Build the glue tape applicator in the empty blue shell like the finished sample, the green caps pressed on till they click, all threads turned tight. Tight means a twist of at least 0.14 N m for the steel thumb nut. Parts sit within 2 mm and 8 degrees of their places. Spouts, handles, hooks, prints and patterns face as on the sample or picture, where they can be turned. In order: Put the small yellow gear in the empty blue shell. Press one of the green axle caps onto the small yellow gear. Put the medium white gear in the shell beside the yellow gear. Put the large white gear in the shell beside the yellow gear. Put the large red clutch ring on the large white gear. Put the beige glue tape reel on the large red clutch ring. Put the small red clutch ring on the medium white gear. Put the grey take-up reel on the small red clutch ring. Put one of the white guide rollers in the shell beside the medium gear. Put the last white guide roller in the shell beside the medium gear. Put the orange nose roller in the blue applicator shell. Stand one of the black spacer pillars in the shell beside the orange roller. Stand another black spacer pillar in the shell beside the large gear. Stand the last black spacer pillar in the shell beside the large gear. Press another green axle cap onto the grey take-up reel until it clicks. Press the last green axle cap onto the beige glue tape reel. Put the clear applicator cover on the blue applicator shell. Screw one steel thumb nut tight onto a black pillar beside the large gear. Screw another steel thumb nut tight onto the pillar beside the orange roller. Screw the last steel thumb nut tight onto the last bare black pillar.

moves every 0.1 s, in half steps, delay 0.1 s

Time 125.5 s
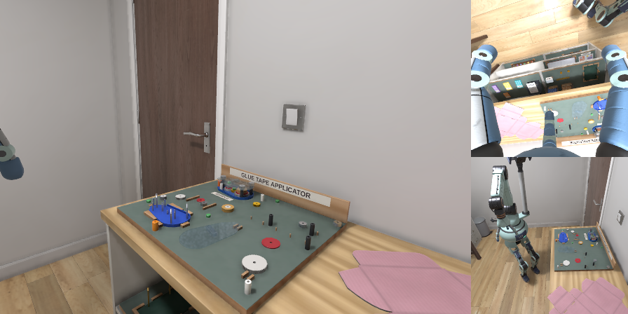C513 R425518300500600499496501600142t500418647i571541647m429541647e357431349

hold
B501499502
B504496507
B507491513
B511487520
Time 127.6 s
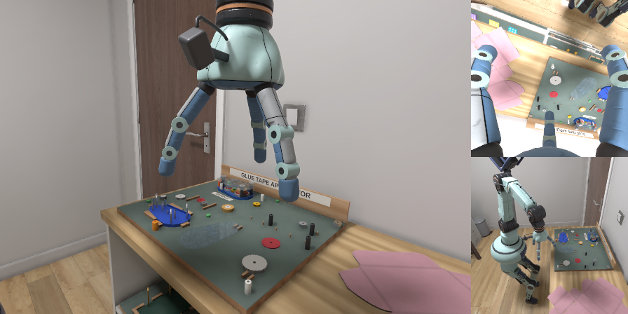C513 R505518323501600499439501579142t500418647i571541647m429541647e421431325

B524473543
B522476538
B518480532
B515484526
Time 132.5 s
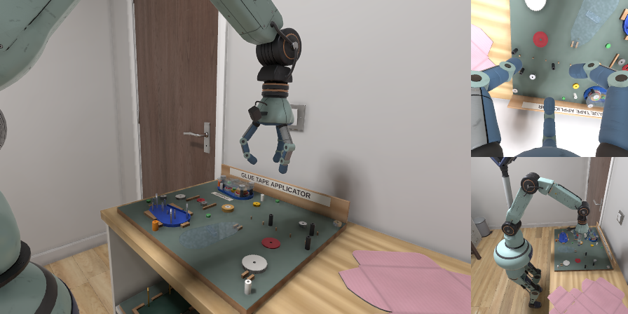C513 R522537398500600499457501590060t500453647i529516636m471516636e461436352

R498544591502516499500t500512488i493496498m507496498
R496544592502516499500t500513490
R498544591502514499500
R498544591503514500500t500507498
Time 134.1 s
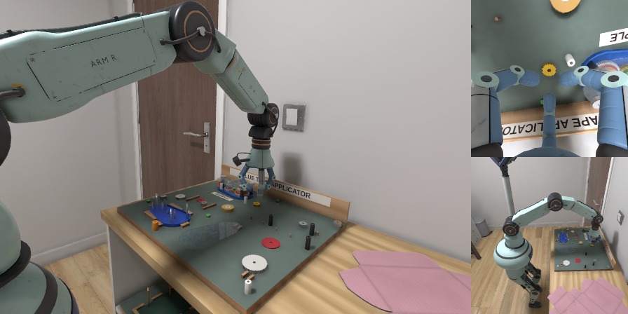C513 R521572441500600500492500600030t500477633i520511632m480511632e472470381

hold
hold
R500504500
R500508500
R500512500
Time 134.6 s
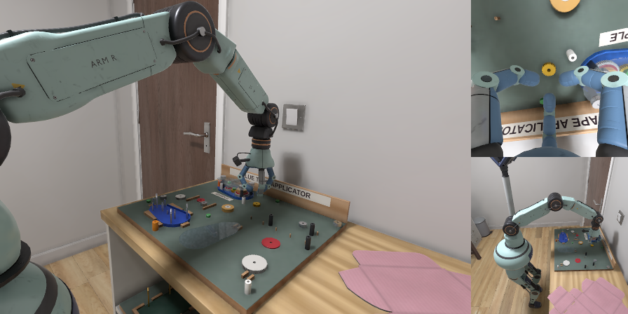C513 R521572441499600500491500600030t500477633i520511632m480511632e472470381

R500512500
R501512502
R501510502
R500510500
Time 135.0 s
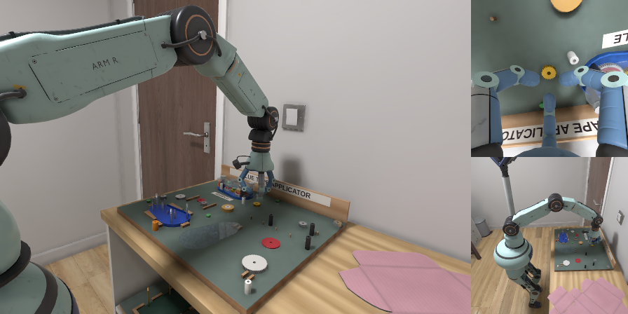C513 R521575441499600500491500600030t500477633i520511632m480511632e473472381

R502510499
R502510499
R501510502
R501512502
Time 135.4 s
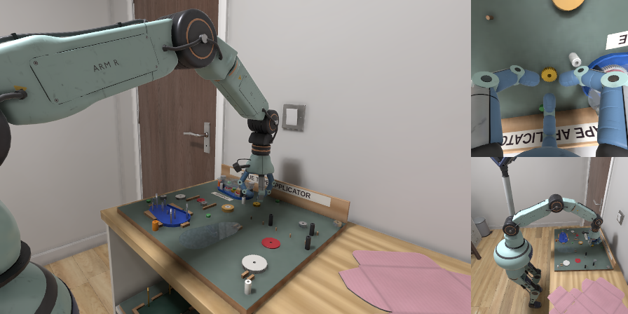C513 R521577441499600500491500600030t500477633i520511632m480511632e473473382

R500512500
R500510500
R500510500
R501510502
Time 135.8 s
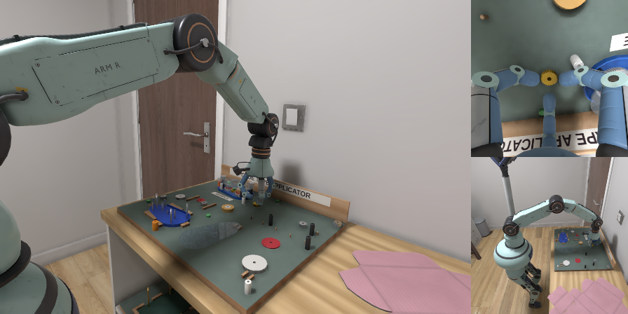C513 R521580441499600500491500600030t500477633i520511632m480511632e473475382

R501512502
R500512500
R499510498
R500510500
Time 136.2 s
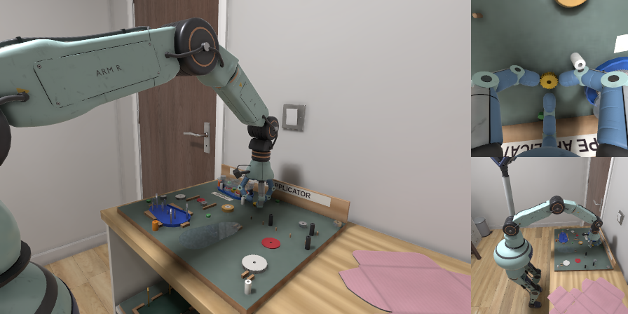C513 R521582441499600500491500600030t500477633i520511632m480511632e474476383

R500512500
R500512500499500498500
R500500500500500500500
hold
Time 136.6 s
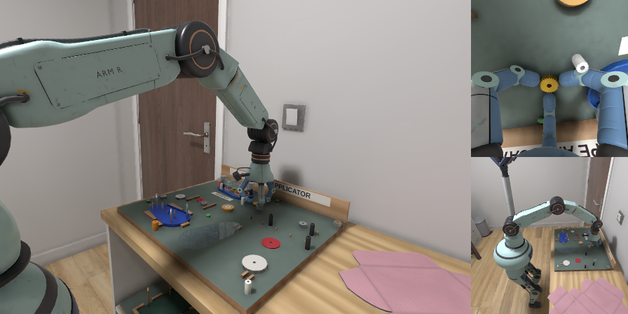C513 R521583441500600500491500600030t500477632i520511632m480511632e474477383

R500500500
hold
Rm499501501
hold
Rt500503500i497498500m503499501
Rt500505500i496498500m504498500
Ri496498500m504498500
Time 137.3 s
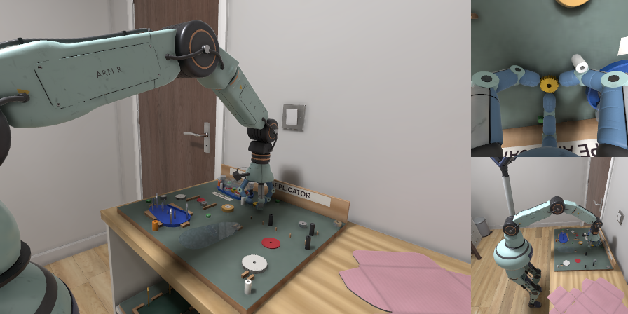C513 R521583441500600500491500600027t500478632i519511633m481511633e474477383

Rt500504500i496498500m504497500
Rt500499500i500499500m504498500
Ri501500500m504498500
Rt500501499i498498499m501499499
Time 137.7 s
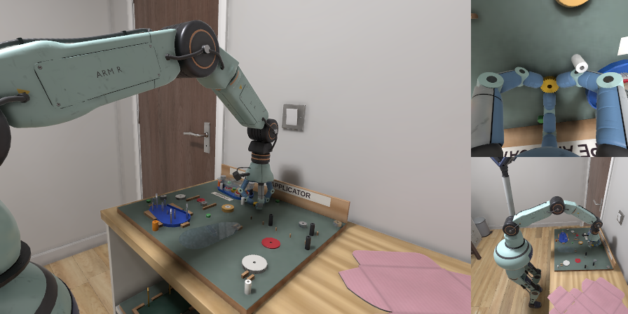C513 R521583441500600500491500600021t500481633i517509633m485508633e474477383

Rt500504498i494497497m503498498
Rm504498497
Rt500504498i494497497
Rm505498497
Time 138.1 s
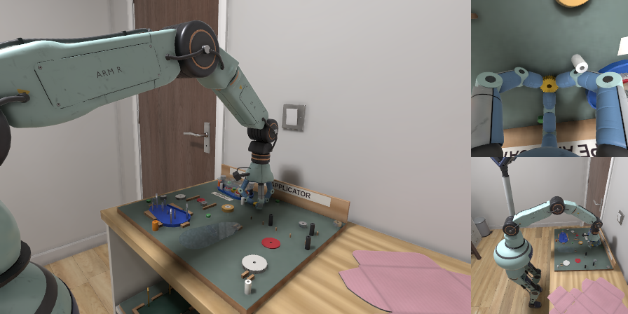C513 R521583441500600500491500600019t500482632i515509632m486508632e474477383

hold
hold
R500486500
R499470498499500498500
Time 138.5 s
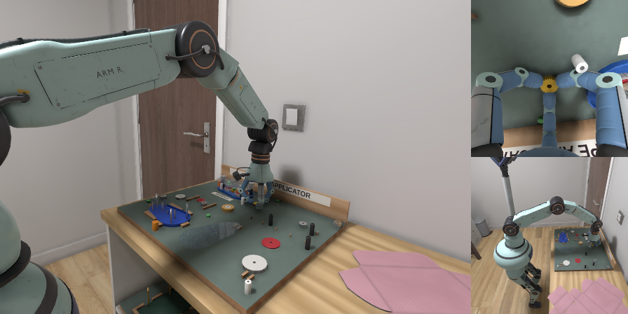C513 R521583441499600500491500600019t500482632i515509632m486508632e474477383

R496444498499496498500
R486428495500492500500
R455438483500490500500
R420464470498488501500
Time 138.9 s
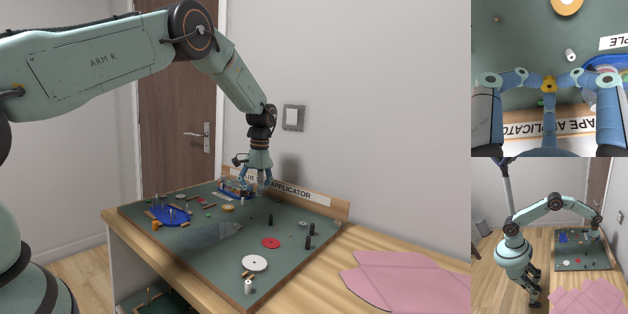C513 R519571440500600500488500599019t500482632i515509632m486508632e471469381

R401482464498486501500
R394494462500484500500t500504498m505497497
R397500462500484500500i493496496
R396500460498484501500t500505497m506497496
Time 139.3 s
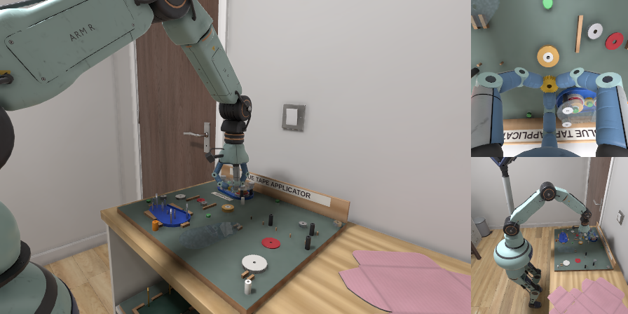C513 R497567432501600500477500597019t500482632i515509632m486508632e461453376

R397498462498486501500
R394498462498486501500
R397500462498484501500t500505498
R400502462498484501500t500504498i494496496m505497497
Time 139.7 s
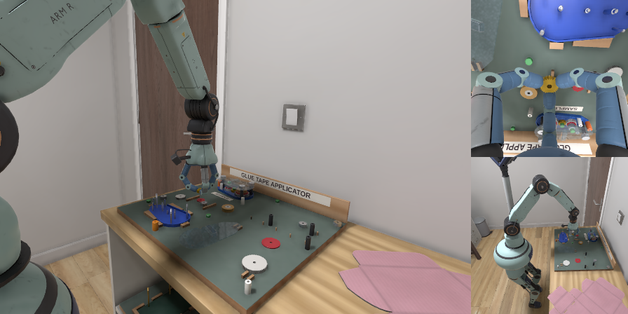C513 R471567423501600500464500593018t500482632i515509632m486508632e447440370

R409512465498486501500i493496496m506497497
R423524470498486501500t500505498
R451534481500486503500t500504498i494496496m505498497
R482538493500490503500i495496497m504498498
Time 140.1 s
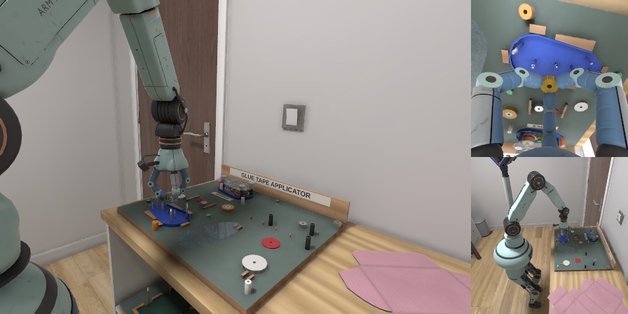C513 R456571417501600500455501589018t500482632i515509632m486508632e441437369

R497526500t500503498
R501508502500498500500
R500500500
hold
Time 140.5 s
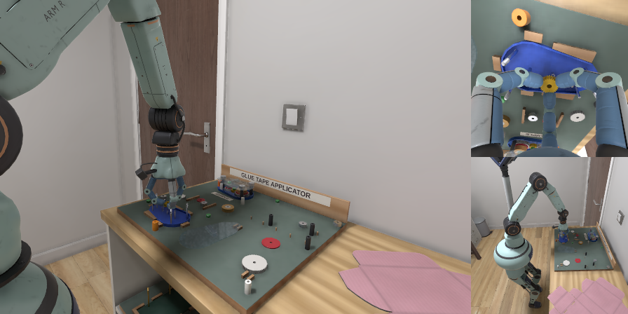C513 R455575417500600500452501588018t500482632i515509632m486508632e441439372

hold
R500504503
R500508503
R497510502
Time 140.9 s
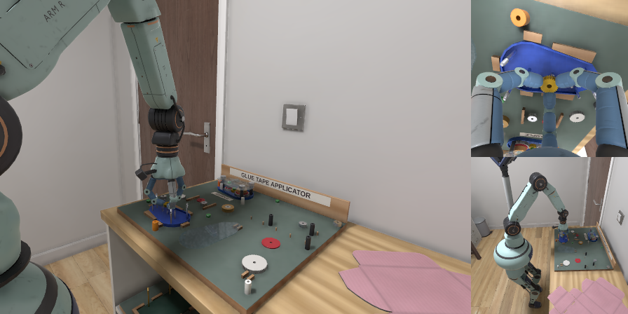C513 R454576417500600500452501588018t500482632i515509632m486508632e441440373

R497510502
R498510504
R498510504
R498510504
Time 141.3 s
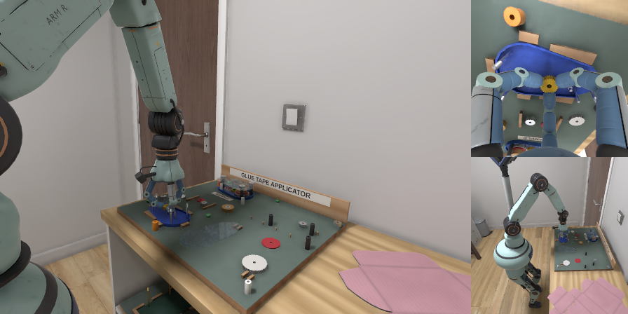C513 R454578418500600499452501588018t500482632i515509632m486508632e442442375

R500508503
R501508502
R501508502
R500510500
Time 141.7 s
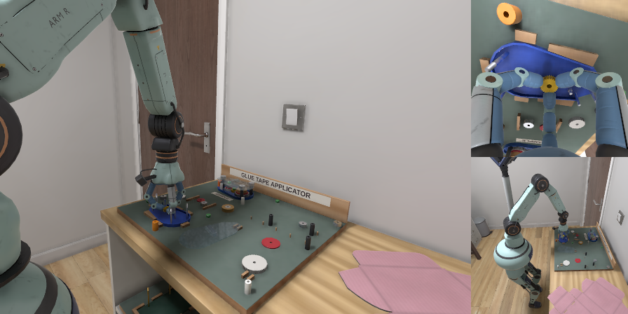C513 R454580419500600500452500588018t500482632i515509632m486508632e442443376

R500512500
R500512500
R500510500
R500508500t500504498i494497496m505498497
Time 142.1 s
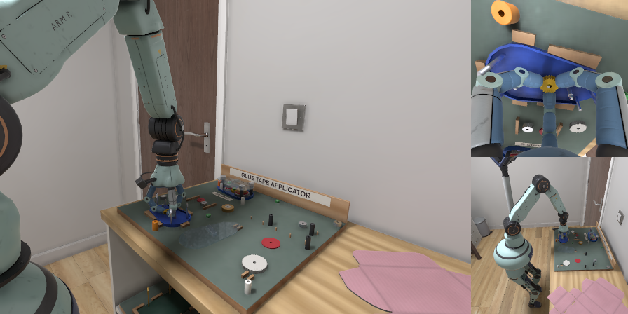C513 R454582419500600499452501588018t500482632i515509632m486508632e442444378

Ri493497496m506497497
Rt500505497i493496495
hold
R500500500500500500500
